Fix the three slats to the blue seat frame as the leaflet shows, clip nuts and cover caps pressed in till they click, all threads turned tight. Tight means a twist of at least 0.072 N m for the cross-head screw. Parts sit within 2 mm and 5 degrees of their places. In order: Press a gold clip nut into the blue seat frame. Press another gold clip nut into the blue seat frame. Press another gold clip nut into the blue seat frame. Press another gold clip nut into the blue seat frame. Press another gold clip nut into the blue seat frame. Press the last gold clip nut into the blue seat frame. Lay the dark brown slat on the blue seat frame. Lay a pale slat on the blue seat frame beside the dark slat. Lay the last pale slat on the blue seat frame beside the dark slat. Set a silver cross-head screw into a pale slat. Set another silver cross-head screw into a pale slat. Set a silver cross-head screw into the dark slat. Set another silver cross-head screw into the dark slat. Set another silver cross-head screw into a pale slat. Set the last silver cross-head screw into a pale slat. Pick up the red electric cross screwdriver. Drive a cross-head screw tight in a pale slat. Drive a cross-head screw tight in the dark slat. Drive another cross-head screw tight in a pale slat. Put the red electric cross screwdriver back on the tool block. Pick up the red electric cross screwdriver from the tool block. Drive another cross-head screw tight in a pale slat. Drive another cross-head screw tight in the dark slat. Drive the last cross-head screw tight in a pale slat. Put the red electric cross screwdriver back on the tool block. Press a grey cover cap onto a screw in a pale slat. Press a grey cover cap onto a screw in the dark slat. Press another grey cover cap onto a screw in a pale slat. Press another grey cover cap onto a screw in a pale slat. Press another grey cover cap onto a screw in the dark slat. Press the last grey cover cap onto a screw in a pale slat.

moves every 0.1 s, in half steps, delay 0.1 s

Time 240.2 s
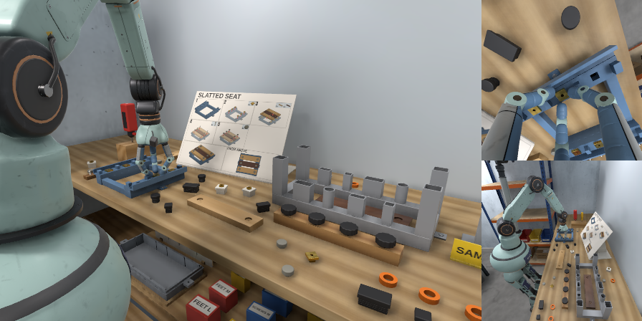C518 R432578460500600501402500518029t500478646i518511646m479512647e432445409

R548486455498510499500m503499499
R570490437500514500500t500499501i499500501m506497499
R584494424500516500500t500502500i498499500
R592496416500518500500t500503500
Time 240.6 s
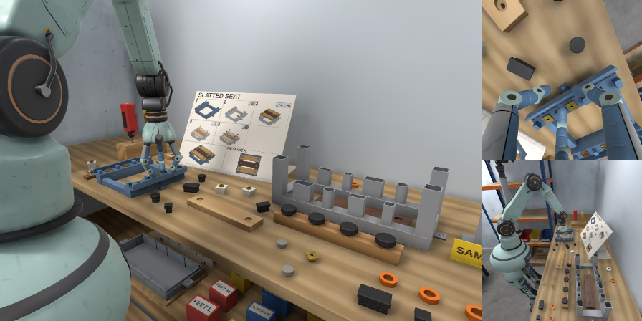C518 R444575449500600501404500527039t500472647i523514647m477514647e440438401

R593496415500520500500
R591496414498520499500
R593496413498520499500
R593498415498520499500
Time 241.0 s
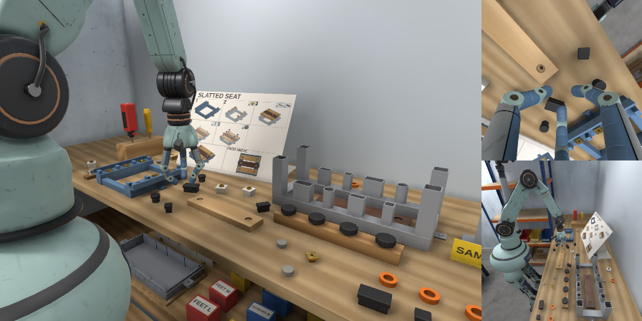C518 R464574430500600501408500540035t500475647i522513646m478513647e451434391

R593498415498518499500
R594496416498518499500
R593496415498520499500
R593498415498520499500
